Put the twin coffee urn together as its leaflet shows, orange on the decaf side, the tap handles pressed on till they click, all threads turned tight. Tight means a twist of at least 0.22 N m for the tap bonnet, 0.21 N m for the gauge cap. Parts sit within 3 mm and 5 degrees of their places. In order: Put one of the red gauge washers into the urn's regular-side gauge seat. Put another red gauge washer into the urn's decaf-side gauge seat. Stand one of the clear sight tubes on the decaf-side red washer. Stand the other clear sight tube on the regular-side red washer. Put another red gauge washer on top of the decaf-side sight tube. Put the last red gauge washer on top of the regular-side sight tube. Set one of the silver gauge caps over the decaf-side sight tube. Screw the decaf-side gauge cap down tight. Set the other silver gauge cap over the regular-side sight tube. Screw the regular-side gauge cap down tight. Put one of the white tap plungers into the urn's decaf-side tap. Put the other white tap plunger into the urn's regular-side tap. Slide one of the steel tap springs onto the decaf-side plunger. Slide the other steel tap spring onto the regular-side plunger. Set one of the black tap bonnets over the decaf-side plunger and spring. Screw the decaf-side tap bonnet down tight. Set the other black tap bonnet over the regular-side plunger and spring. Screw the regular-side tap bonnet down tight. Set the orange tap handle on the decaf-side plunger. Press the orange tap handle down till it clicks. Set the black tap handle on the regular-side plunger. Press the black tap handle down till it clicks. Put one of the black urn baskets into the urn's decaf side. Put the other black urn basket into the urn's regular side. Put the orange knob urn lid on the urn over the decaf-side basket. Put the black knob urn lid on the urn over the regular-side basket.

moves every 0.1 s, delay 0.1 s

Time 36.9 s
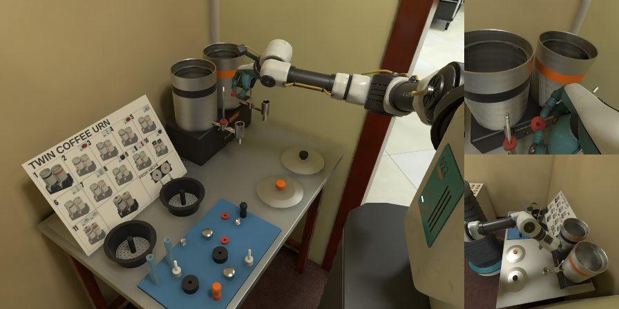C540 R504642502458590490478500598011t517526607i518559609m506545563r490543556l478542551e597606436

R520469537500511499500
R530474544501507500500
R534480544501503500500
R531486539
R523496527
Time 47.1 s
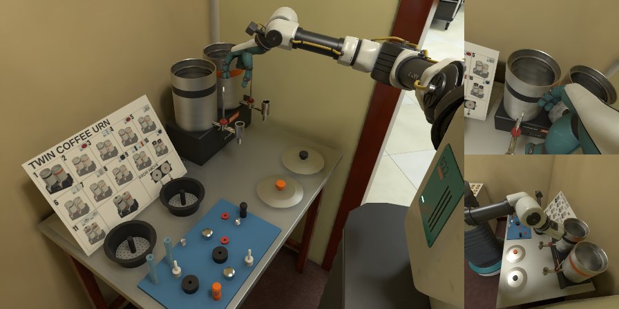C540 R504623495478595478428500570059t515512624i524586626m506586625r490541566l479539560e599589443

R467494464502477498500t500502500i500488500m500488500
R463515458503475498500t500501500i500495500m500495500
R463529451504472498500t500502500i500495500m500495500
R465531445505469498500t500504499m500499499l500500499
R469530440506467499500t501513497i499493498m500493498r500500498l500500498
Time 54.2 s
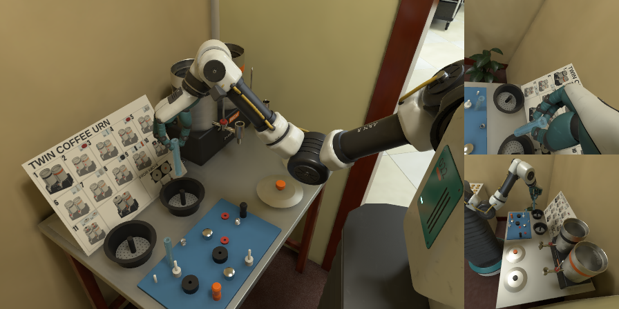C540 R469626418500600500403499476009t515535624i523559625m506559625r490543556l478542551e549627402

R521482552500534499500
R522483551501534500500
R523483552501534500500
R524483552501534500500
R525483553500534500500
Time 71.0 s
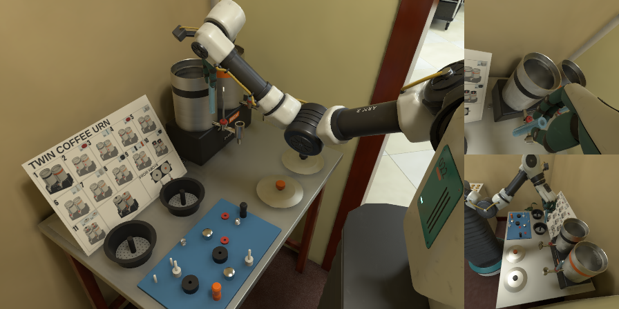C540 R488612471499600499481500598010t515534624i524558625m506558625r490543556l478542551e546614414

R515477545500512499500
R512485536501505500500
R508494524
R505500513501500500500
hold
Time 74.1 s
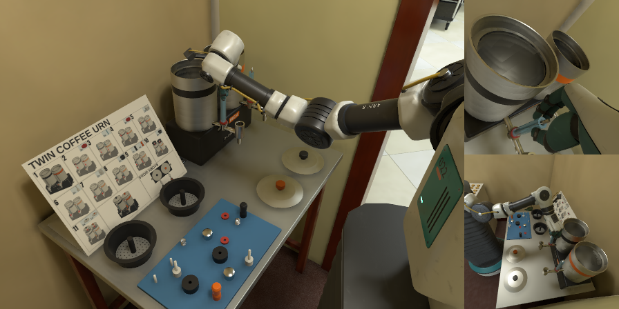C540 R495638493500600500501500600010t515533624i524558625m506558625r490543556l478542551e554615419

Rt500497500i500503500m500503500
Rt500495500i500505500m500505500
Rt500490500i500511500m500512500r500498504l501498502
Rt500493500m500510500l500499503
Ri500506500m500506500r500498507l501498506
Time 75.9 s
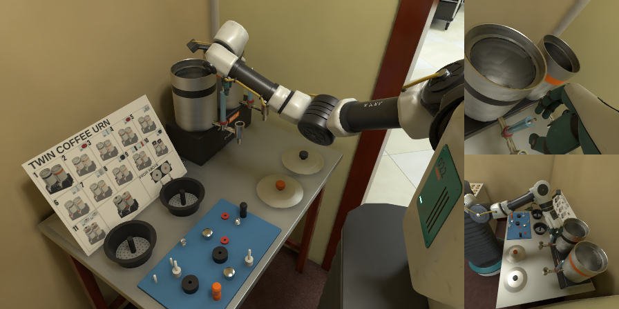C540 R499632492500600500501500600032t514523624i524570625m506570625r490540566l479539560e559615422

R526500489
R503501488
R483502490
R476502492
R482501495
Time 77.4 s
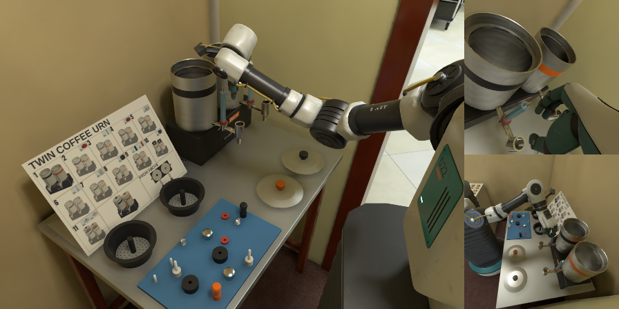C540 R503632487500600500501500600032t514523624i524570625m506570625r490540566l479539560e564618422

Ri500502501m500499500
Rt500492502i498511503m500491494
Rt500479502i496523502m499480479
Rt501470499i494526499m500475460
Rt501473497i495525496m501484459
Rt501482497i495515496m501495474
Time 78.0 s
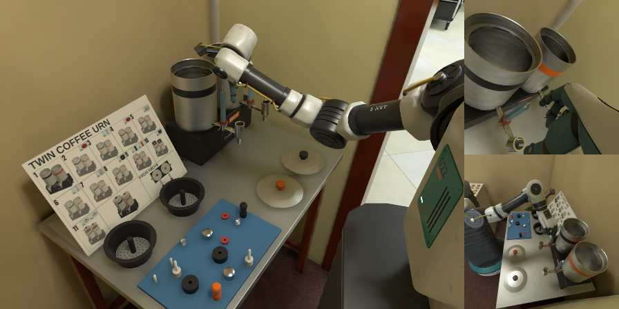C540 R503632487500600500501500600055t515500626i519595627m505546595r490540566l479539560e564618422

Rm500499490
Rm500499495
hold
hold
hold
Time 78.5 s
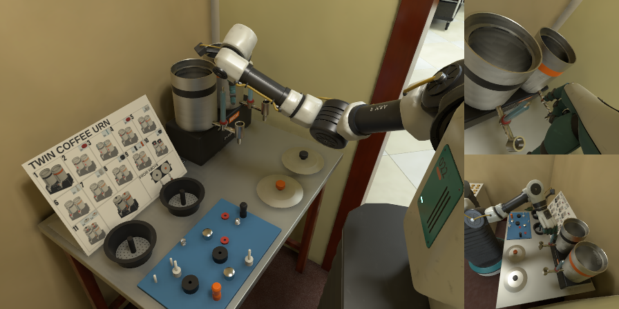C540 R503632487500600500501500600072t515487623i515606624m506543575r490540566l479539560e564618422

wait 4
R500493492500499500500t500512502i500488502
R499489483500497501500t500517500i500482498
R498492466500489501500i500484497
R497499452500480502500t500510494i500487487
R496507446500472503500t500510488i501488485
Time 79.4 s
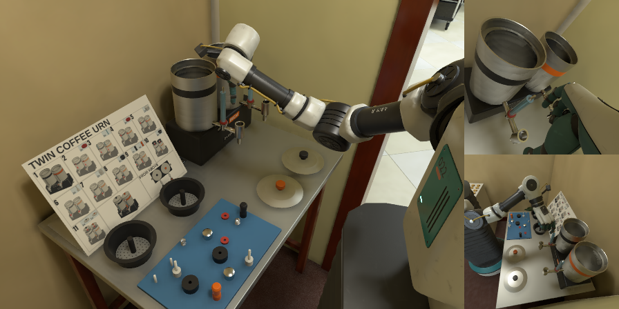C540 R502630479499600500492500600046t516504623i515587622m506543575r490540566l479539560e566620422

R496511447499468503500t500511484i501489487
R496516451498466503500t501511487i501492494
R496519455497466503500t500506493i500498498
R496522460497466503500i500497500
R496524464497466503500i500499500
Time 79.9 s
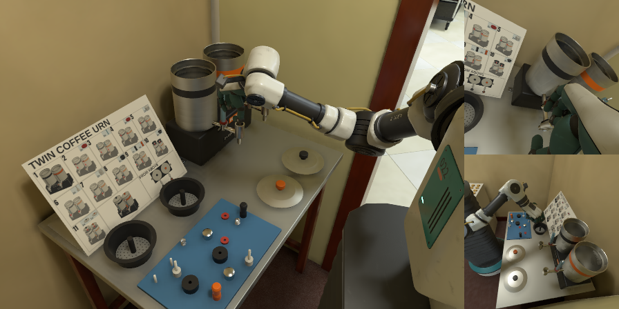C540 R500638456495600497442500582025t516518607i516574607m506543575r490540566l479539560e586625422

R496526467497466503500t500506499i501494499m500500498r500501499l500500499
R496527468496466502500t500502500i500498500m500500499r499500500l500499500
R495528469496466502500t501507499i501494498m500500498r500500498l500500498
R495530471496466502500t500499500i500500501m500500501r500500501l500500501
R495532473496466502500t501500501i500503501
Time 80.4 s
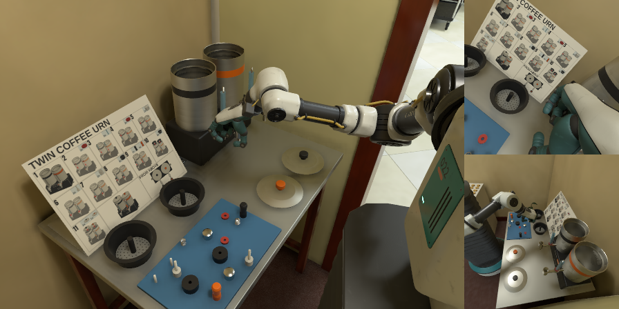C540 R499651440496599489407501538018t516523606i517568606m506543573r490540565l479539559e601621425

R496535475496467501500l500500501
R496538476497466501500t500499500
R496542477497466500500
R496547479497466500500
R496552481496468500500
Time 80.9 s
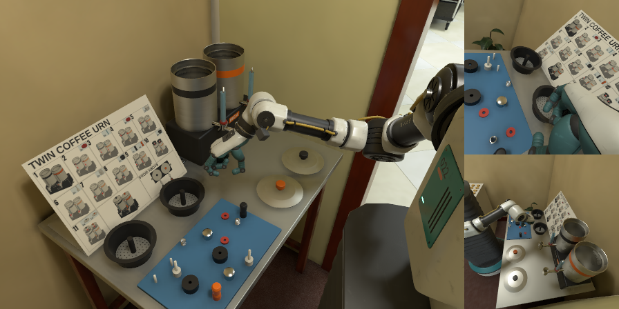C540 R497670428504599483402501482021t517522606i517572608m506543574r490540566l479539560e596628419

R496555485497473500500
R497554489498480500500
R499543493500489500500
R501529496
R501514498501499500500
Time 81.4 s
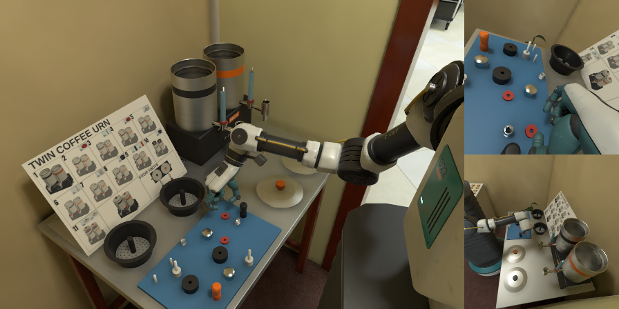C540 R496695423510598481414500450021t516522606i517572608m506543574r490540566l479539560e580636408

hold
hold
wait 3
R501498501
hold
hold
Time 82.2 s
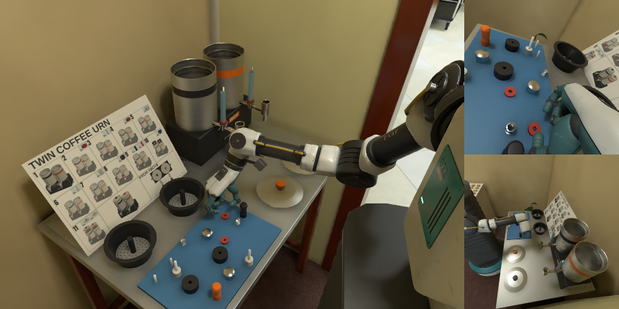C540 R497697422510598482414500449021t516522606i517572608m506543574r490540566l479539560e578636406

hold
R500506499
R500514499
R501520498
R500518499
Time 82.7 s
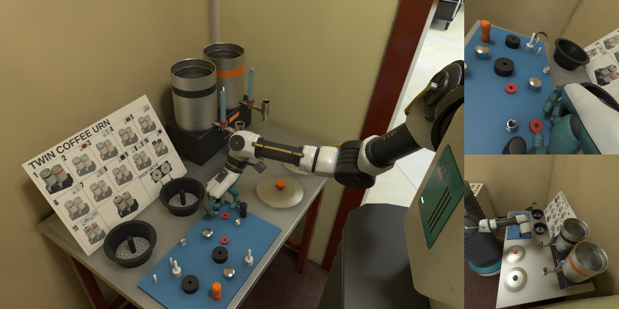C540 R497701423511598482414500449021t516522606i517572608m506543574r490540566l479539560e577636406

R500511499
hold
hold
hold
Rt501505500i500495500
hold
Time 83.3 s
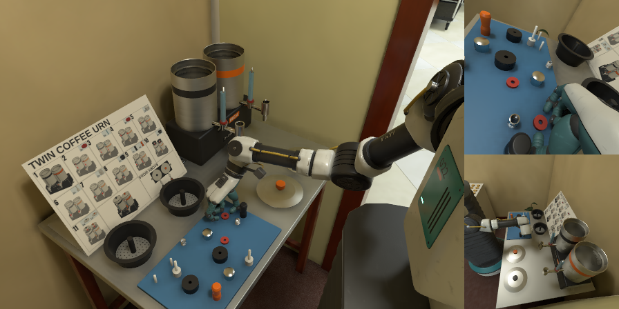C540 R497705423510598482414500449021t516522606i517572608m506543574r490540566l479539560e575637404

Ri500495500
Ri501495500
Rt500501500i501495500
Rt500497500i501495500
Rt499496500i500495500
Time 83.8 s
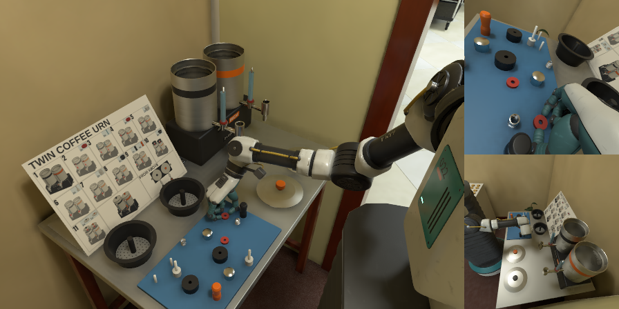C540 R497705423510598482414500449012t517527606i518564608m506543574r490540566l479539560e575637404

Ri500495500
Ri500495500
Ri501495500
Ri501495500
Rt500501500i500499499
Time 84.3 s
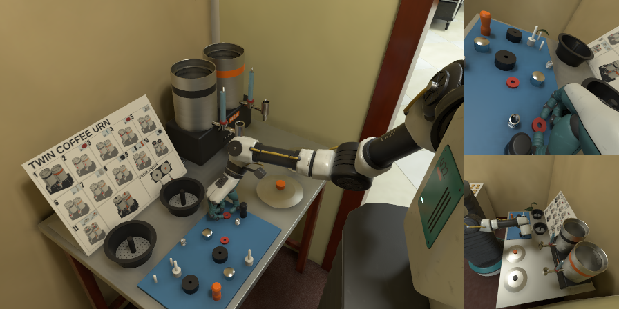C540 R497705423510598482414500449013t517523606i518558609m506543574r490540566l479539560e575637404

Rt500504499i500498498m500500499r500500499l500500499
R501499499t501506499i501497497m500500497r500500497l501500497
hold
Ri501494497m500500497r500500497
Rm500500497r500500497l501500497
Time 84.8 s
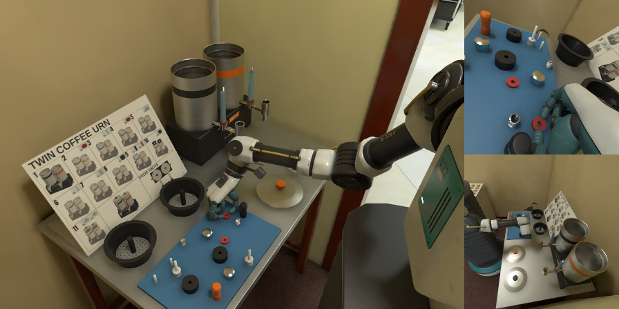C540 R497705423510598482414500449010t518526607i519559609m506543572r490540563l479539557e575637404

Rm500500497
Rt499502498m500500497r500500497
R500498498m500500497r500500497l500500498
R500490499
R500479500500501500500m500500497r499501497l500500498
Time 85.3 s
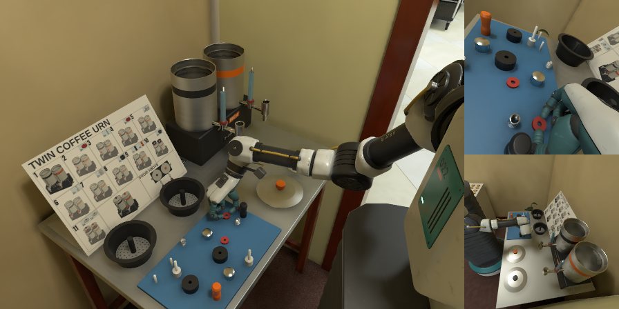C540 R497705423511598482414500449010t517526607i518559609m506543567r491540559l479539554e575637404

R499462506500505500500
R497449513500509500500
R495440521500515500500m500501498r500501499l500501499
R494435526500520500500
R493436531500524500500
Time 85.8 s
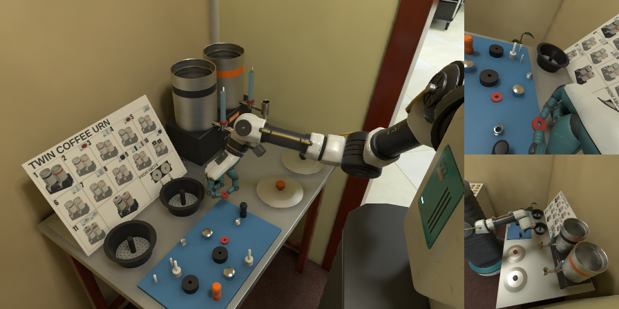C540 R495684429508598481407500463011t517526607i518559609m506544564r490541557l479540552e582634411

R492437533500526500500m500501499r500502499l500501499
R493439536499529500500
R495441539499531500500
R498444544500533500500
R502448547500533500500
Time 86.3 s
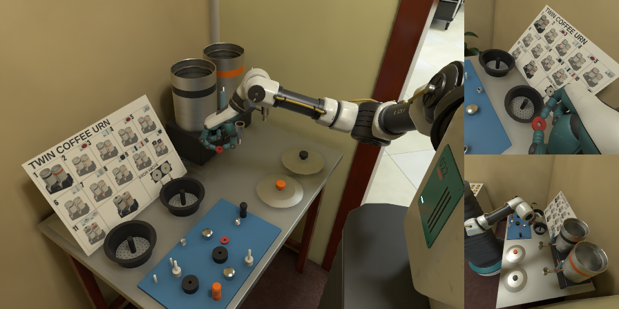C540 R492655447498598479400500509011t517526607i518559609m506545563r490543556l478541551e590621426

R507452551500534500500
R512458554500534500500
R516463557500534500500
R519467558500534500500
R523471559501533500500
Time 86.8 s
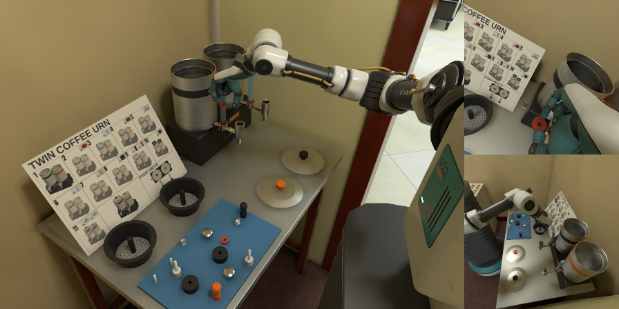C540 R496634474487598483421501561011t517526607i518559609m506545563r490543556l478541551e595605437

R525475560501531500500
R527480561501529500500
R528483561500527500500
R529487561500524500500
R528491562500521500500
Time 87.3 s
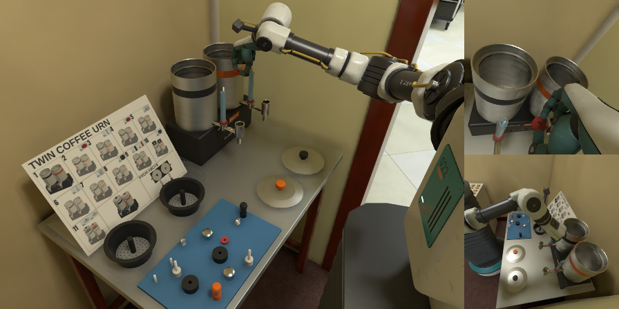C540 R508624504480598491460500592011t517526607i518559609m506545563r490543556l478541551e594598440

R526501558501514499500
R522510549501508499500
R515518531501503499500
R508519515
R503513503
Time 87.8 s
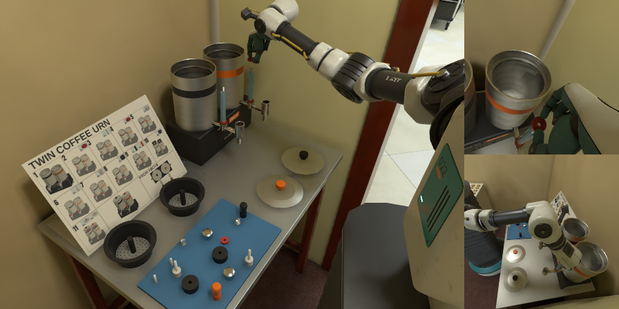C540 R519627529479598494477501597011t517526607i518559609m506545563r490543556l478541551e578596440

R501505499
hold
hold
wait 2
R501498497
R501498496
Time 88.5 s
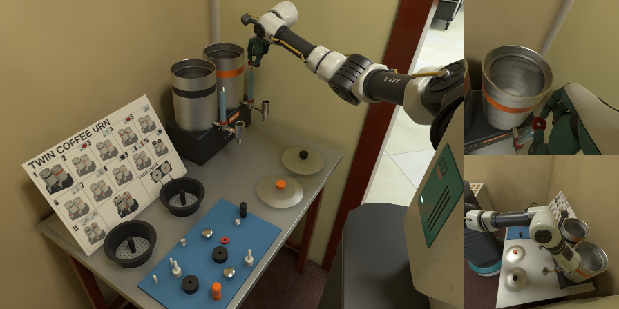C540 R519630530480598495477500597011t517526607i518559609m506545563r490543556l478541551e576597439

hold
hold
hold
R502499498
R503501498
R503503498
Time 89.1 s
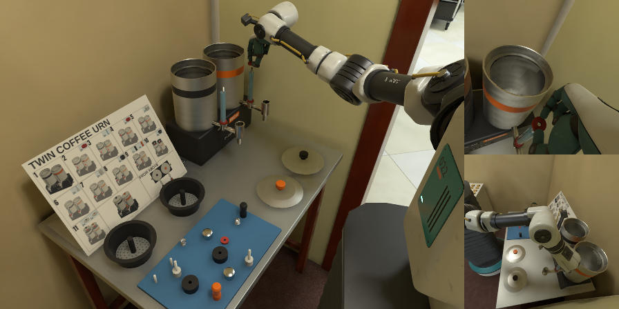C540 R519630529480598495477500597011t517526607i518559609m506545563r490543556l478541551e577597439

R502505497
R502507497
R501508497t498503498l500501500
R501509498
R501510498
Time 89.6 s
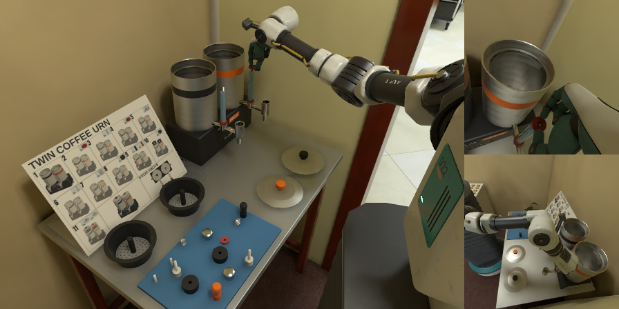C540 R520633529480598495477500597011t517526607i518559609m506545563r490543556l478541551e578599439

R501507498t499502498i501494497m500500501
Rr500500501
Rl501499501
hold
Rt500501499m500499501
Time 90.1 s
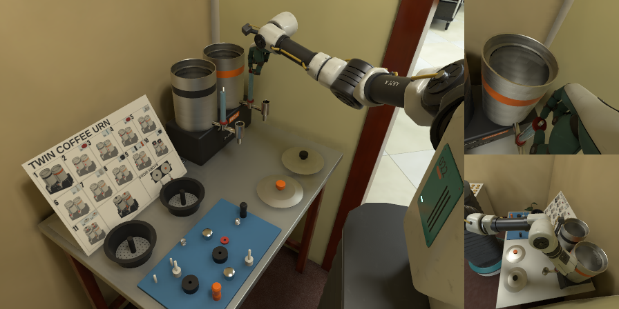C540 R520637529480598495477500597011t516526606i518559609m506545563r490543557l478542551e577600438

Rt500500499i501495498m500499502r500499501l500500501
Ri500496498l500500501
Rt500501500i500499500m500501500
Rt500499500i500502500m500501498r500501499l500500499
Rt499497500i499504500m500501499
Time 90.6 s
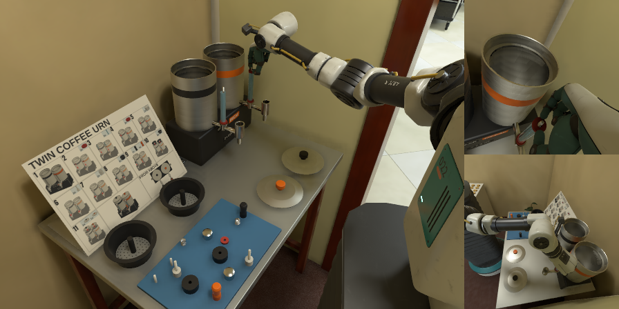C540 R520637529480598495477500597012t516525607i518559609m506545565r490542558l478541552e577600438

Rt499495501i499506500m500500499
Rt500494500i499512499m500499505r500499504l500500502
Rt501499500i499510499m500498507l500499504
Rm500498508r500499503l500499503
Rm500500506r500498504l501498505
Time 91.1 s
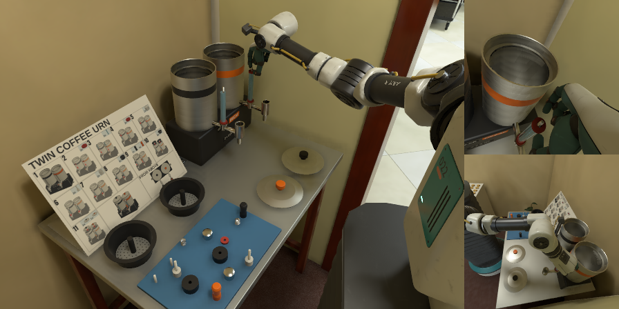C540 R520637529480598495477500597022t516520607i517571608m506543569r490542560l478540554e577600438

Rt501501500r500499505l501499504
Rl501499504
Rm500500501
R501496497
R501488497
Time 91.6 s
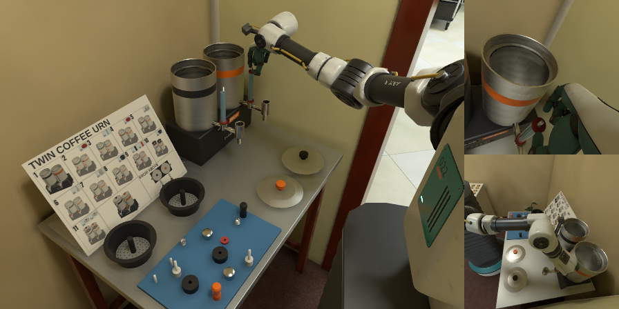C540 R520637529480598495477500597022t517521607i517572608m506544574r490541565l479539559e577600438

R501479497
R500469492
R498467485r500499501
R496478472500499500500
R492495460
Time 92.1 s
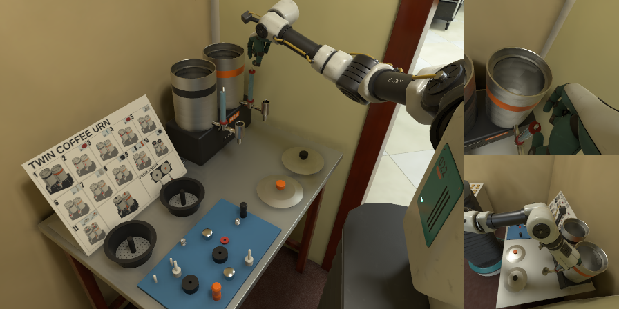C540 R519626526480598496477500597021t517521607i517572608m506544574r491540566l479539559e581598440

R490514449500498500500
R488526444499497500500
R487535440499496500500
R486538439
R486538440499497500500
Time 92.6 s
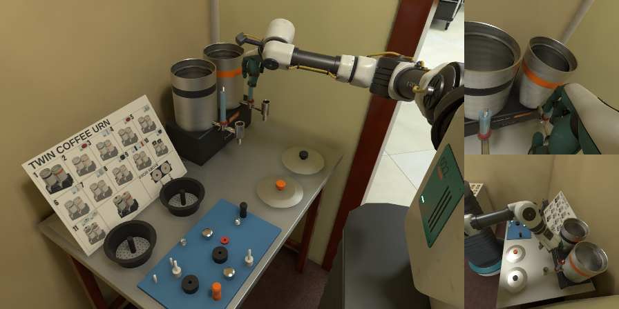C540 R514636501480598495473499596021t517522607i517572608m506544574r491540566l479539559e600597440

R486538440499496500500
R486538441499496500500
R486538441499496500500
R486538442499497500500
R486538442500497500500
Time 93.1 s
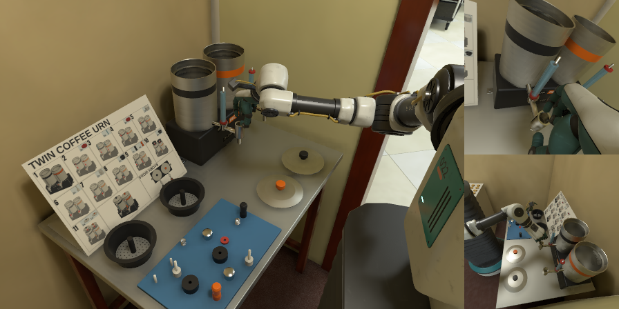C540 R507655473481598493468500595021t517522607i517572608m506544574r491540566l479539559e602616429

R487538446
R488538452500498500500
R491534464
R495527477
R498516489
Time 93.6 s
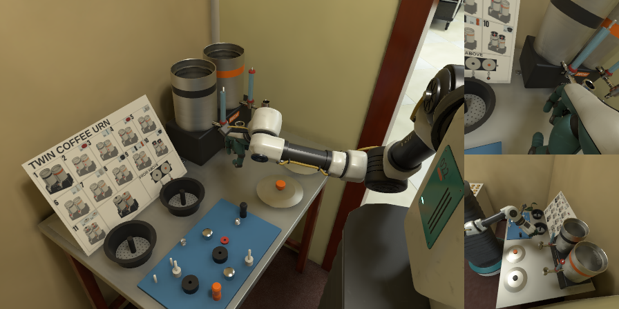C540 R502673450481598493465500594021t517522607i517572608m506544574r491540566l479539559e595639404

hold
hold
R500499499
hold
B499501501
B496508503
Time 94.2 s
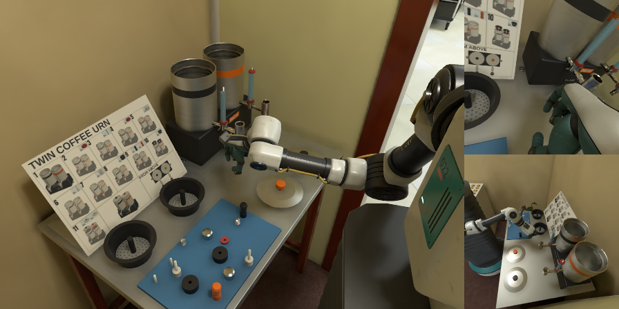C540 R501676449481598493465500594021t517522607i517572608m506544574r491540566l479539559e594641399

R500498499 B490520507
B483531511
B479538514
B480538514
B483533512
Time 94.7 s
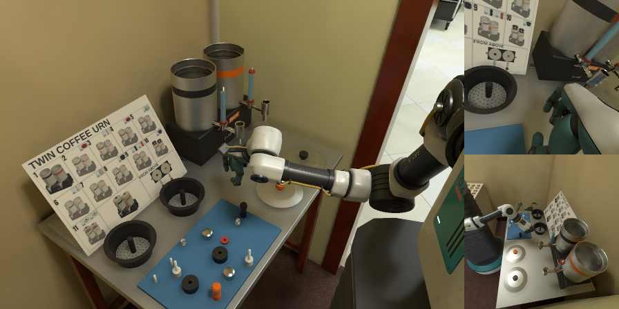C540 R501676434481598492462500593021t517522607i517572608m506544574r491540566l479539559e595641387

B487524509
B494511504
hold
hold
hold
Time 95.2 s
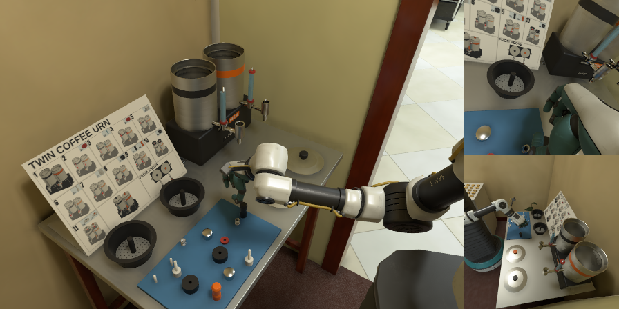C540 R501676420481598492460500592021t517522607i517572608m506544574r491540566l479539559e596641377

hold
hold
hold
hold
hold
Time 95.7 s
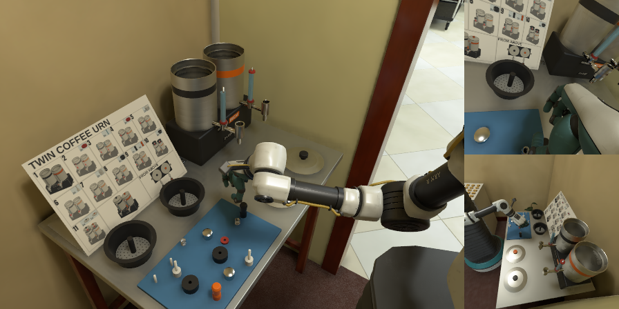C540 R501676420481598492460500592021t517522607i517572608m506544574r491540566l479539559e596641376

R499504493
R497510484
R495520470500499500500
R494527462500498500500
R494533458500498500500
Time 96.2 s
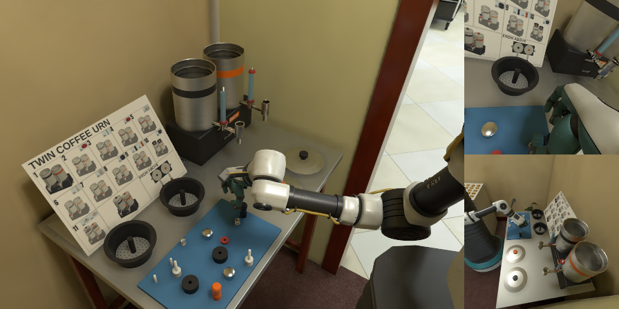C540 R500680415481598491460500591021t517522607i517572608m506544574r491540566l479539559e595644370

R494535462
R496531474500499500500
R498524486
R499513496
R500505498
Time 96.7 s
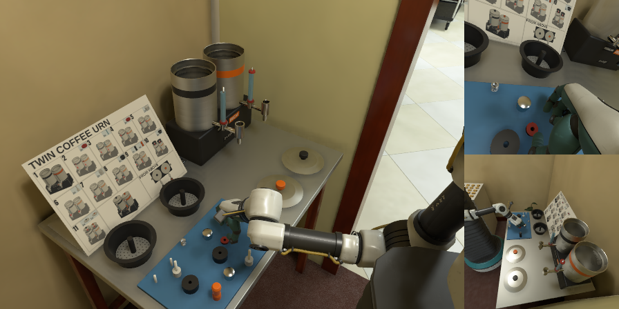C540 R497696400482598491457500590021t517522607i517572608m506544574r491540566l479539559e592648354

R500499499
hold
hold
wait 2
R499499501
hold
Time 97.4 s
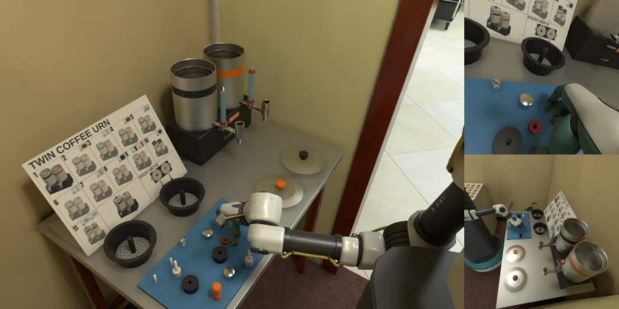C540 R497697400481598491457501590021t517522607i517572608m506544574r491540566l479539559e592648353

hold
hold
R500506499
R500514499
R500519499
R500518499
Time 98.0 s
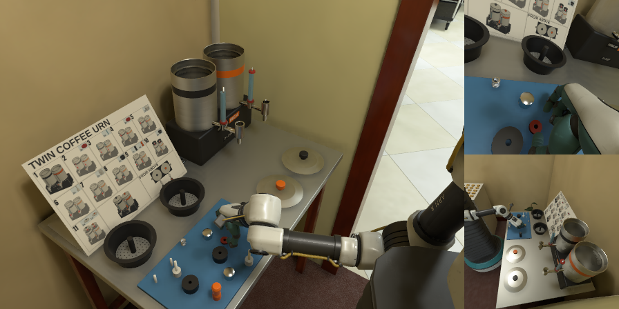C540 R497700401482598491457501590021t517522607i517572608m506544574r491540566l479539559e592648353

R500511499
R500504499
hold
hold
Rt501505500i501495500
hold
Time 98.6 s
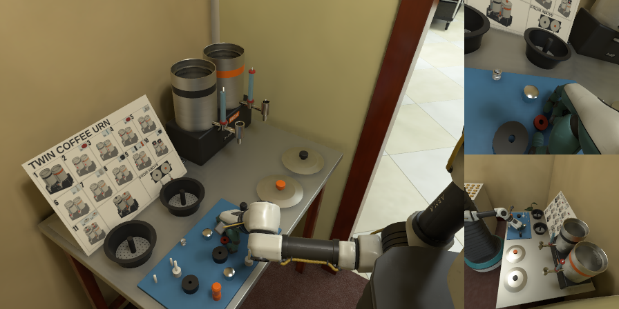C540 R497705401481598491457500590021t517522607i517572608m506544574r491540566l479539559e591648353

Ri500495500
Rt500502500i500495500
Ri501495500
Rt499497500i501495500
Ri500495500
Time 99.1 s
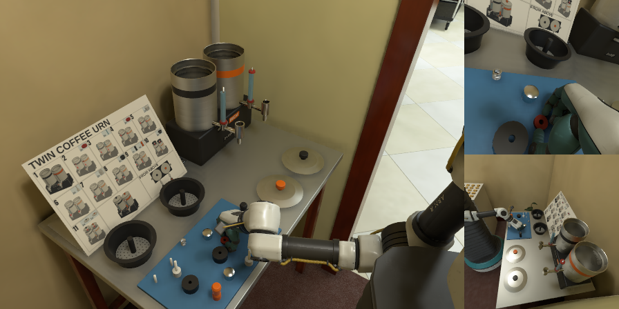C540 R497705401481598491457501590012t517527607i518565608m506544574r491540566l479539559e591648353

Ri500495500
Ri500495500
Rt500499500i501495500
Ri500497500
Rt500503499i500498498r500500499
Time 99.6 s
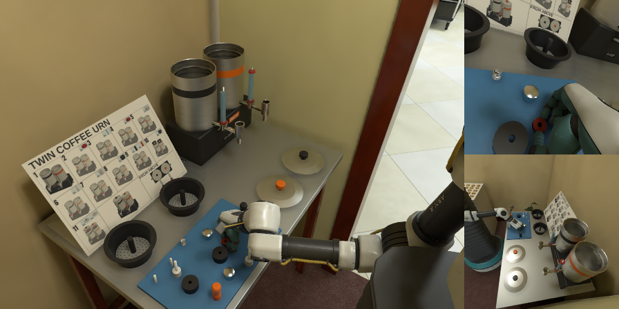C540 R497705401481598491457501590013t517523607i518558608m506543574r491540566l479539559e591648353

Rt501506498i501497497m500500497r500500497l500501498
Rt501506498l501500497
Rt500505498i501495497m500500497r500500497
Rm500500497r500500497l501501497
Rt499503498m500500497l500500498
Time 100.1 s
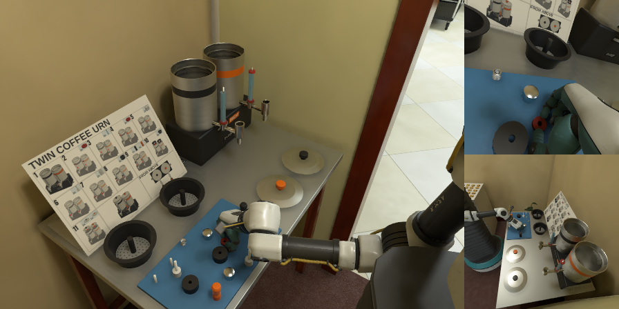C540 R497705401481598491457500590010t518526607i519560608m506544571r491540563l479539557e591648353

Rm500500497r500500497l500500498
Rt499501499i501495498m500500497r499500497l500500498
R500498500t499500499m500500497r499501498
R500491501m500500499l500501499
R499481504r500502500l500501501
